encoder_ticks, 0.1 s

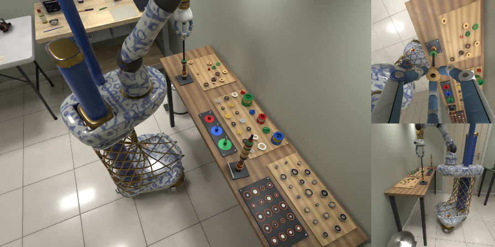R joints 63 35 94 118 -36 70 110, 408 63 1089, -1 1 -100, 43 -90 -1, 25, tips 0 -20 146, 18 10 146, -18 10 147. Torso joints 587. Base. Camera -251 -774 1760, 37 46 -81, 77 -63 -1
2763,2441,3113,3386,1635,2839,3304,25,0,-20,146,18,10,146,-18,10,147,587,0,0,2048

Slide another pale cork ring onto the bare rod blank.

2746,2428,3096,3402,1622,2819,3320,10,0,-10,142,5,4,140,-5,2,140,587,0,0,2048
